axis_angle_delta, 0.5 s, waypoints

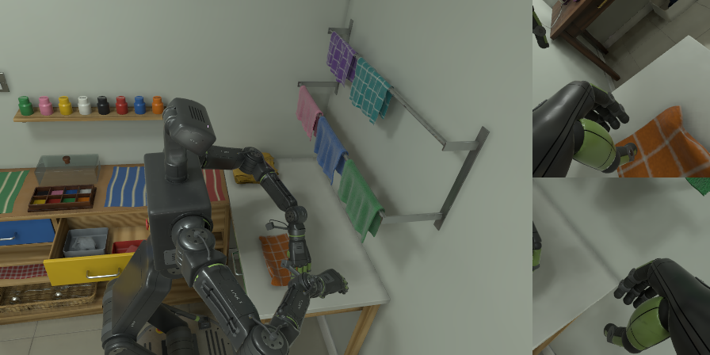R 473 -244 332, 30 11 -95, 88 35 32, 35, tips 15 22 124, 21 71 125, 4 71 125, -13 73 122, -28 75 109. L 421 -72 224, 0 0 -100, 9 100 0, 27, tips 15 -26 124, 21 -68 125, 4 -68 126, -12 -68 121, -27 -71 109. Base. Camera -48 -923 1383, 28 75 -60, 95 -28 10

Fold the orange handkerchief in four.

right position: 0.0 0.0 0.0; gripper: 3.5; thumb: 0.0 0.0 0.0; index: 0.0 0.0 0.0; middle: 0.0 -0.1 0.0; ring: 0.0 0.0 0.0; little: 0.0 0.0 0.0
left position: -1.4 0.8 -4.0; rotation: 0.99 0.11 0.00 0.6; gripper: 2.7; thumb: 0.0 0.0 0.0; index: 0.0 0.0 0.0; middle: 0.0 0.1 0.0; ring: 0.0 0.1 0.0; little: 0.0 0.1 0.0
base: 0.0 0.0 0.0
